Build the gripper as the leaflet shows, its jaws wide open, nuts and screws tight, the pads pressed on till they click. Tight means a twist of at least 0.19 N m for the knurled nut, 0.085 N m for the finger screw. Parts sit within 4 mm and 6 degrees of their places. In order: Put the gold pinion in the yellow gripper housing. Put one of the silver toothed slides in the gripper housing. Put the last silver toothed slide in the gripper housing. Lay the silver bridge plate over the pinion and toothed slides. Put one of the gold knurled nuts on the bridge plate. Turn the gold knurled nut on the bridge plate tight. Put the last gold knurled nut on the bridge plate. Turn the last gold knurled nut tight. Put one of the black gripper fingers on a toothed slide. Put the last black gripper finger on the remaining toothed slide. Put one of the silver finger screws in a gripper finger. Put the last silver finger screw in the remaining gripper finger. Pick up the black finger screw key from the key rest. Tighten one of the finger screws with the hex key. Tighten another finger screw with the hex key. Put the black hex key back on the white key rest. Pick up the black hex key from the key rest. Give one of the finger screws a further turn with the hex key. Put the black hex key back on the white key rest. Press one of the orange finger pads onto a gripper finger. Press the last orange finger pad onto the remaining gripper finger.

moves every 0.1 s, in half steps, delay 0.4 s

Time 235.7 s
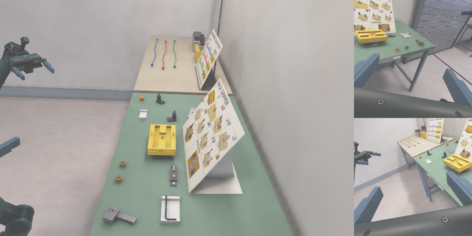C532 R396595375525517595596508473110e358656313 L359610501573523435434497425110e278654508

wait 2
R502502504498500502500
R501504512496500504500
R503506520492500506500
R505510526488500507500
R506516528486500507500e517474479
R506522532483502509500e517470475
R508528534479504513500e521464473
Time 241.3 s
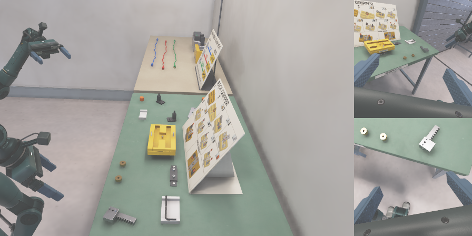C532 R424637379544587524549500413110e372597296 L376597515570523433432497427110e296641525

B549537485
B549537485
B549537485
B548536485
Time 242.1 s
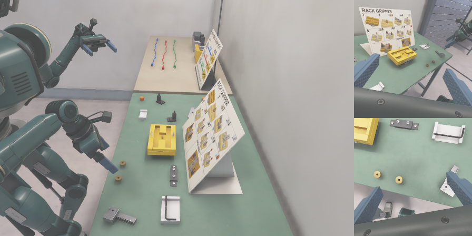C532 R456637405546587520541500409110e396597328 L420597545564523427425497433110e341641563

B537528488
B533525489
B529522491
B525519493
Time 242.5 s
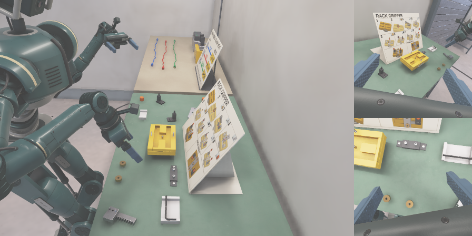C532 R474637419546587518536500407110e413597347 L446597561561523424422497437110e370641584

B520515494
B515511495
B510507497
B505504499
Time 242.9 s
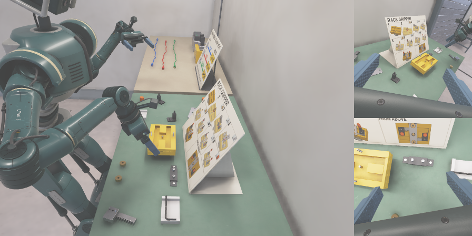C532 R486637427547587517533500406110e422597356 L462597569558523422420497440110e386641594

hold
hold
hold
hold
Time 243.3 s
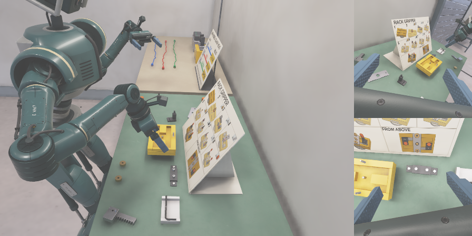C532 R491637430547587516532500405110e425597359 L469597573557523421420497441110e391641598

hold
hold
E502504
E509524
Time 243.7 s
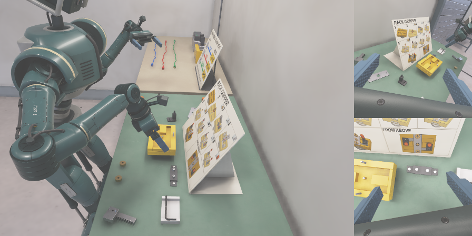C532 R491637431547587516532500405110e425597359 L469597573557523421420497441110e391641598

E520554
E530582
E533592
E529580
E518551
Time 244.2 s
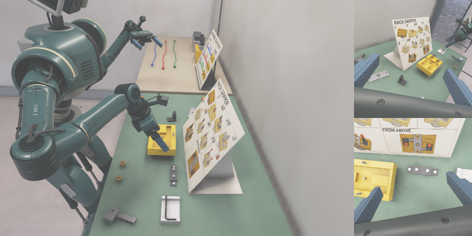C532 R491637431547587516532500405110e425597359 L469597573557523421420497441110e391641598

hold
hold
hold
hold
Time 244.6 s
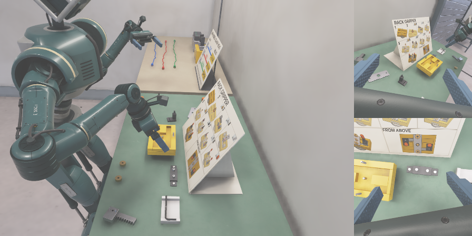C532 R491637431547587516532500405110e425597359 L469597573557523421420497441110e391641598

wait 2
R496500494502506504460 L522502498502496506460
R490498488504514506460 L548506498506492514460
R484500480504524510460 L572516499510488520460
R480502476504530514460 L590526499512484526460
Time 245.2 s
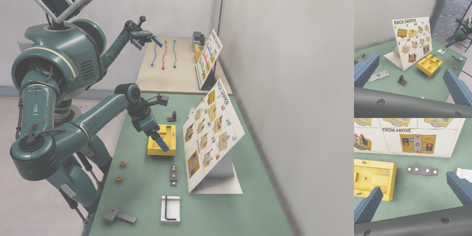C532 R491637431547587516532500405110e425597359 L469597573557523421420497441110e391641598

R478504474506532514461 L600534497512482528460
R478504472506534514500 L602538497512480526460
R478506472504534514500 L596540499512478524465
R480506474504532512500 L592542501512476522500
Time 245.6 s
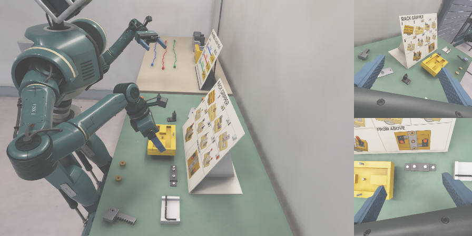C532 R489637428545588513522504402091e424596359 L479599573559532425423492436089e395636604

R480508476504530510500 L588544501512476522500
R482508474502532510500 L586546501512476520500
R480508474502534512500 L588550501512474518500
R480510474502534510500 L592554499512472518500
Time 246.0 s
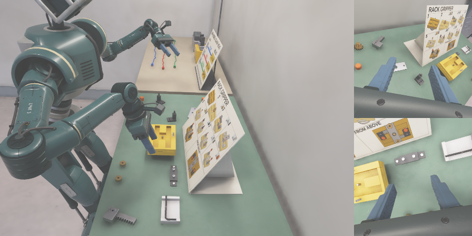C532 R484638422538592507496509400055e421595358 L501607572560550437436483425053e405620615

R480510474500534510500 L592558499514470518500
R478510474500536510500 L590560497514470516500
R478512472500536508500 L586564499514470514500
R478512474498536508500 L582568499514468512500
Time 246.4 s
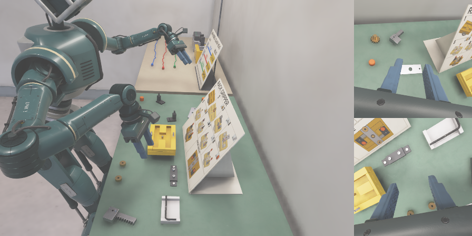C532 R480640417531595501471510405052e419593357 L520617572561564453453481414036e420612615

R478512474498536508500 L578570501514468510500
R480514474498536506500 L576574501514468508500
R480514474496536506500 L570578501514466506500
R480514474496536506500 L562580502514466504500
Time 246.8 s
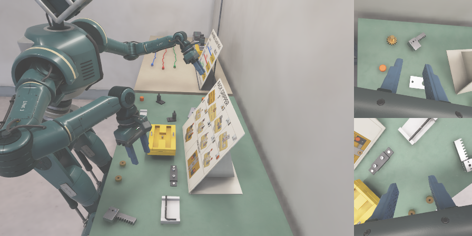C532 R475642411524597494445508417052e416592356 L540631573560576473476485404036e439616604

R480514476496536506500 L550572502512472502500
R480516476494536504500 L534556500510480500500
R480516476494536502500 L518534500506488500500
R480516476492536502500 L508512498
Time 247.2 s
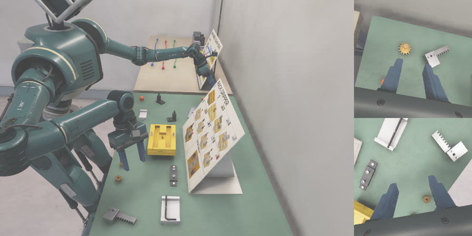C532 R471645405516598486424503435052e414591355 L556648573557582495502493400036e453618590

R482518476492536502500 L502502498
R484518478492536502500
R482518476492536502500
R482520478490536500500
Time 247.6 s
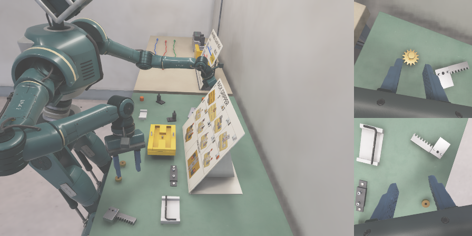C532 R466649399508597479409499459052e412590355 L564660574555583510518500402036e460619580

R484522480490536500500
R486522480490534500500
R486522480488534498500
R486524482488534498500
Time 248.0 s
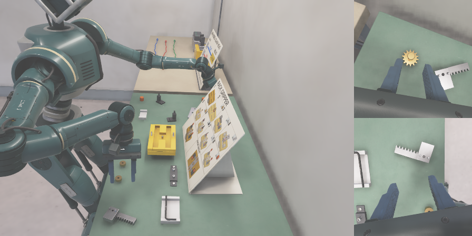C532 R462653394500596472401496486052e412591355 L565661574555583510518500402036e460619580

R490522488490528498500
R494516490492520498500
R494510494494512498500
hold
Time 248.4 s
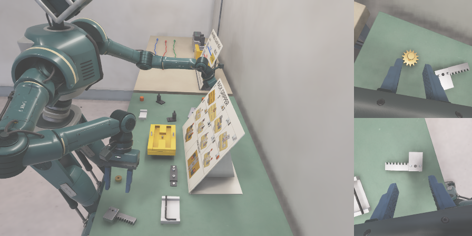C532 R458658389491593465401497517052e413593355 L565661574555583510518500402036e460619580

R500500500
R502498500500500500500
hold
hold
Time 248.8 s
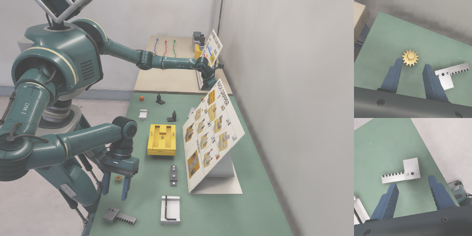C532 R457661387488591461405500530052e413595356 L565661574555583510518500402036e460619580

L504508502
L508522506
L516534508500498500500
L524540508
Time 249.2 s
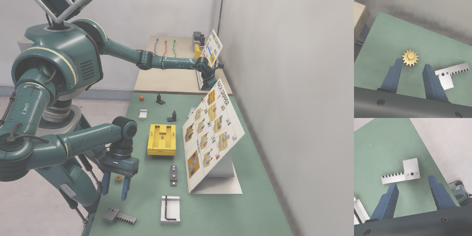C532 R457661387488591461405500530052e413595356 L565661574555583510518500402036e460619580

L524538506
L522532506
L514520504
L506506502
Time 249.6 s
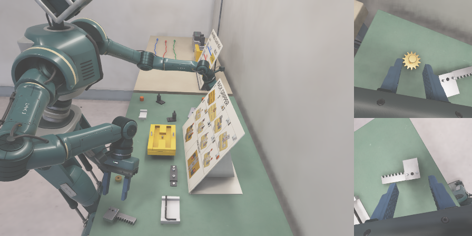C532 R457661387488591461405500530052e413595356 L568668576555583511519500402036e463618575

hold
L500500500500500498464
hold
hold
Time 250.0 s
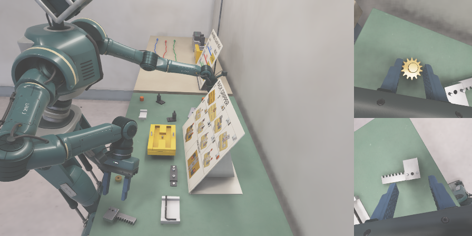C532 R457661387488591461405500530052e413595356 L571672576555583510519500402036e467616569

hold
hold
hold
hold
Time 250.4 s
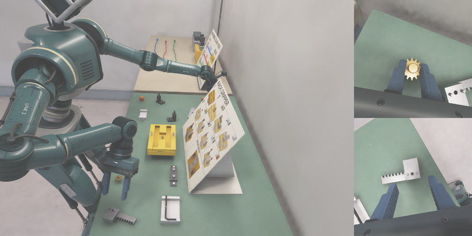C532 R457661387488591461405500530052e413595356 L571672576556582511519500402020e466616569

hold
L498480500500502502500
L496456496500506502500
L492430486500510502500
L482416474500514504500
L470412460500516504500
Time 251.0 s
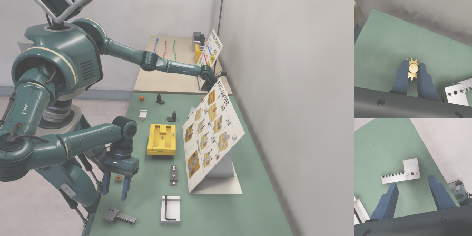C532 R457661387488591461405500530052e413595356 L571671576556583510518500402015e466616570

L458420448500516504500e482504532
L451432438500516502500
L449440432498516502500
L445448428498516504500
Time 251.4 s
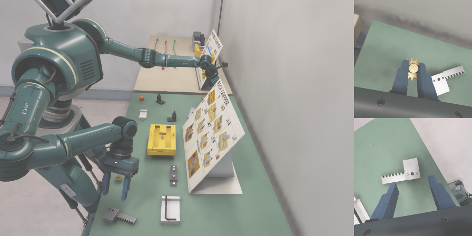C532 R457661387488591461405500530052e413595356 L568656572555583506510500401015e464615576

L441456424500516504500
L437464419500518502500
L437468417498518502500
L437474417498516502500
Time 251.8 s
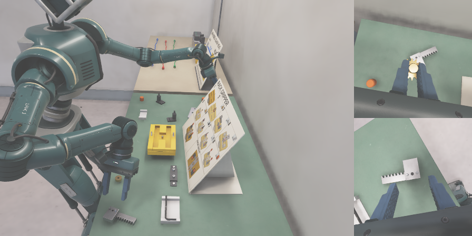C532 R457661387488591461405500530052e413595356 L557641558554584499498500400015e460616582

L435480415498516502500
L433486413498518500500
L433488413500518500500
L433490413500516500500e506518470
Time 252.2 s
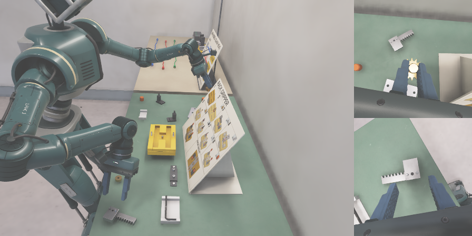C532 R457661387488591461405500530052e413595356 L542633539552585492484500401015e458617584

L435494413498516500500
L435500413498518500500
L433504415498518500500
L433508417498516500500e510506472
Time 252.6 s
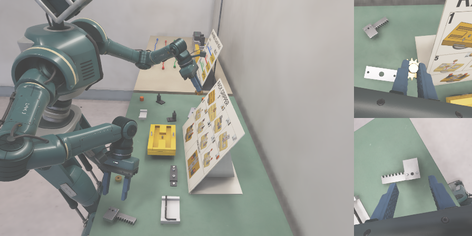C532 R457661387488591461405500530052e413595356 L529630523551585486473500404015e459619582

L435514417498516498500e512498476
R500500500 L435520417498518498500
L437524419498518498500
L437534423500516498500
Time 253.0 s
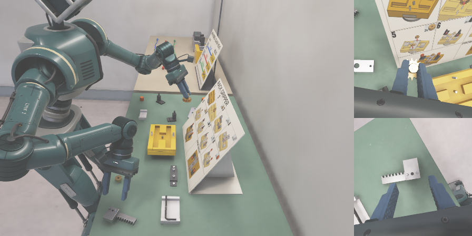C532 R457661387488591461405500530052e413595356 L514631504549585478461499408015e460623574

L441544428498516498500
L449558438498516498500
L460566450498516496500
L476560470498512498500
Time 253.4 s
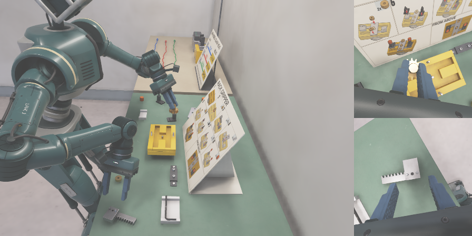C532 R457661387488591461405500530052e413595356 L500636486547584472449500414015e462625567

L490546490498506500500
L498526500
L500508500500502498500
hold
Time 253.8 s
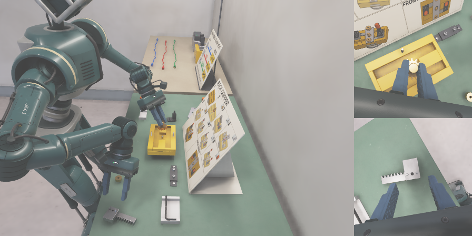C532 R457661387488591461405500530052e413595356 L490649473545582466440500420015e459631561

L500498500500500500500
hold
L504502502500498500500
L508506502500496500500
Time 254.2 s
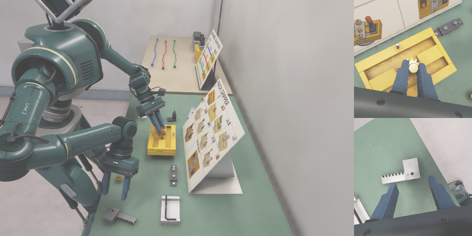C532 R457661387488591461405500530052e413595356 L489654472545582464438500422015e457634562

L508510502
L504510500500498500500
L500512500
L500510500
L500510500
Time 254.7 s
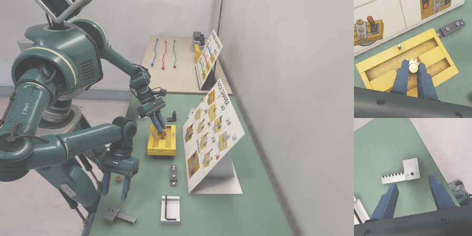C532 R457661387488591461405500530052e413595356 L490655473546582465439500420015e456634562

L500512500
L500514500
L500514500
L498510500
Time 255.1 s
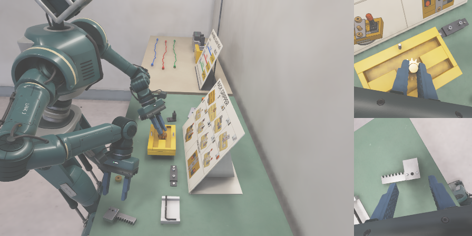C532 R457661387488591461405500530052e413595356 L491657473546582466440500420015e456635562

hold
hold
R498514490500502500500 L498506500502500502515
R498528480500504500500 L500506500502500502512
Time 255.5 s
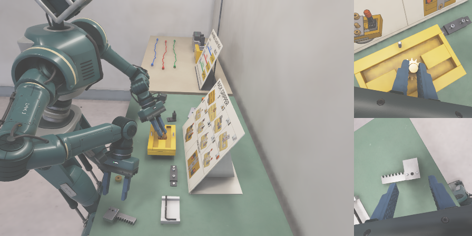C532 R457661387488591461405500530052e413595356 L491660473546582465440500420015e455636562

R496536476500506500500 L500502498500500500500
R492542478500506500500 L500496500
R492540482 L500480500
R496534486500500500460 L502460504500498500500
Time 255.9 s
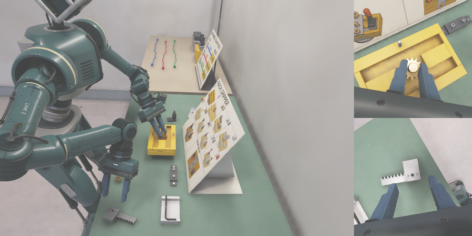C532 R457663386487591461405500531052e413595356 L490660473546582466440500420025e455636562

R498520492500500500460 L512446522502488504500
R498506498500500500460 L524440544502476508525
R500500500500500500460 L535450566502470510500e526458528
R500500500500500500467 L545464582502468510500e520456544
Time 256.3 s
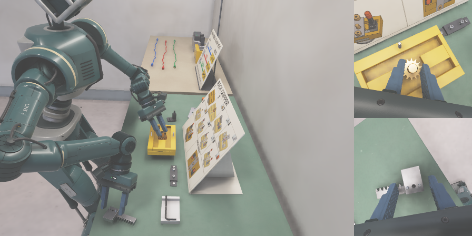C532 R455673381486591461406500534051e411595355 L491656473546582466440500420027e456635562

L553476588502468508500e506470544
L555486588504468508500
L555494588504466506500
L557498588504466504500e500468546
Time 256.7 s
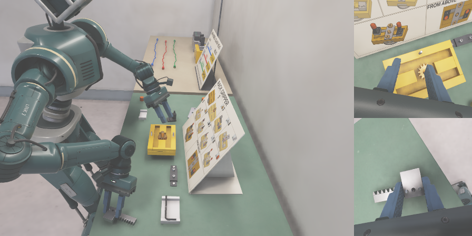C532 R455674380486591461406500534032e411595355 L498645487546585476458498409051e460627567

L559502588502466504500e500464544
L561506586502468502500
L563510583504468500500
L565512581504466500500
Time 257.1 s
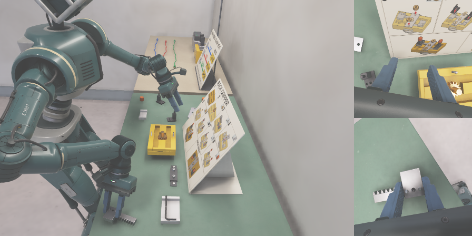C532 R455674380486591461406500534032e411595355 L510643506546588490482498402052e460622577

L567516579502466498500
L569520575502468496500
L569524571504468496500
L573528565504466494500
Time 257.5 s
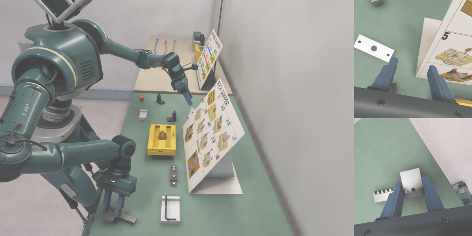C532 R455674380486591461406500534032e411595355 L522645523546589502505500400052e459619581

L576532559504468492500
L578536553504468492500
L578542543504470492500e532478454
L576542531504472490500e536464448
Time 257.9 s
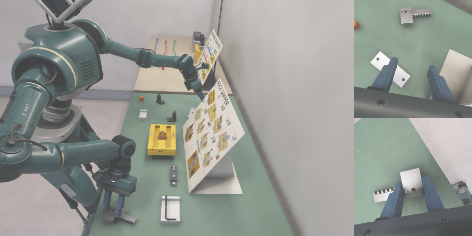C532 R455674380486591461406500534032e411595355 L540650541545588517533501406052e461617580

L562532520502476490500e532468448
L544524510502484492500e524478452
L524512504
L508502498500498498500
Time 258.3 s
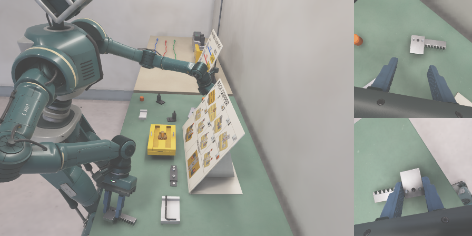C532 R455674380486591461406500534032e411595355 L555659550544585528552502415052e465615574

hold
hold
hold
hold
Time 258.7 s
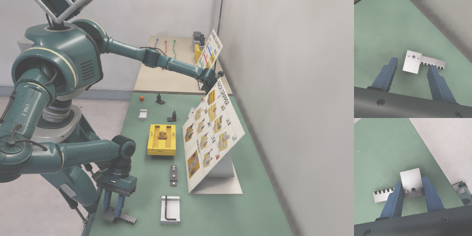C532 R455674380486591461406500534032e411595355 L563663553543583534561500421052e470610564

L500502498
L498502498
hold
L500500500
hold
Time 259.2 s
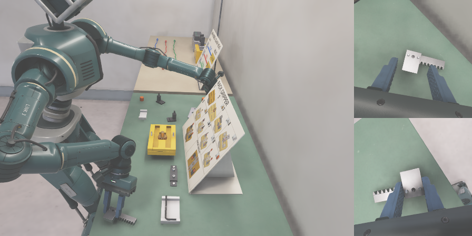C532 R455674380486591461406500534032e411595355 L563663552544583534561500421052e471610564

hold
R502484500502494500500
R504468502506488500500
R506452508508478502500
R508442516508470502500
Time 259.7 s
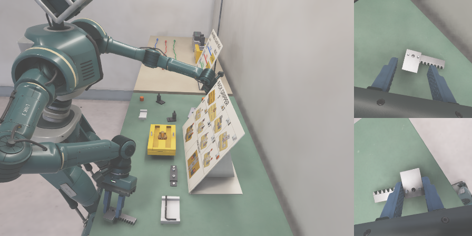C532 R455674380486591461406500534032e411595355 L562663552544583534561500421052e470610564

R512440524510466502500
R514444530510464502500
R516448536508462500500
R516454542508464500500
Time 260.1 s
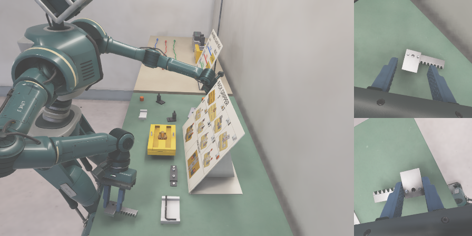C532 R456666382490593464402497521032e409591355 L562663552544583534561500421052e470610564

R518460548508464500500
R518464552508462500500
R518468556506462498500e532518506
R520472556506464498500e540520510
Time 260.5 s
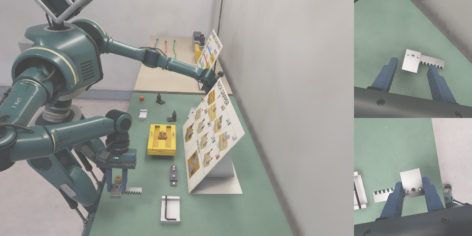C532 R459654389498595469400496493032e408588354 L562663552544583534561500421052e470610564

R520476558504464498500e546524512
R520480560504464496500e548524514
R522484562504464496500
R520486562504462496500
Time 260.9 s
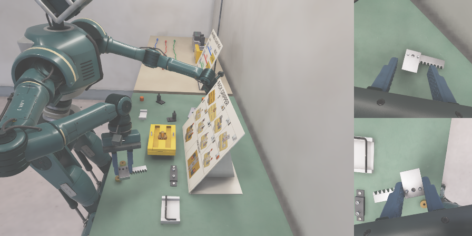C532 R463647401507597475406497465032e413591355 L562663552544583534561500421052e470610564

R522488562502462496500
R519492564500464496500
R521496564500464494500
R521498564502464492500
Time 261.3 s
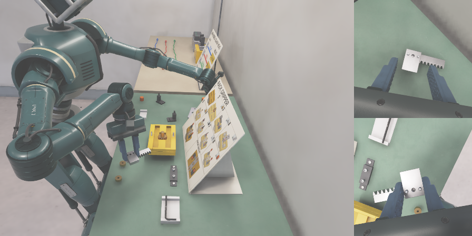C532 R468643414514597481420500441032e424597359 L562663552544583534561500421052e470610564

R521500564500464494500e550506530
R522502562498462494500e550500534
R523508562498462492500e544508536
R523512562498464492500
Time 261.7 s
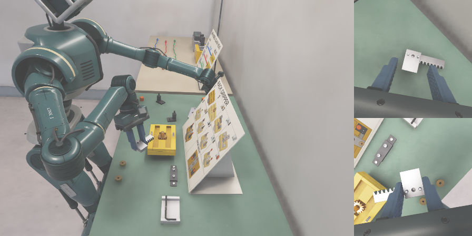C532 R473642430524596487443503418032e439605367 L563663552544583534561500421052e470610564

R524516558498464490500
R524522554496464490500
R524530548496466490500
R524536538496468492500
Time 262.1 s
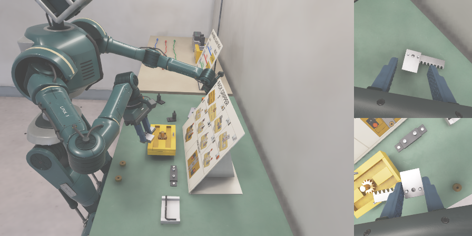C532 R478643443531595492465504406032e447605374 L562663552544583534561500421052e470610564

R518536522496476494500
R510528510498486494500
R504516502
R500504500500498500500
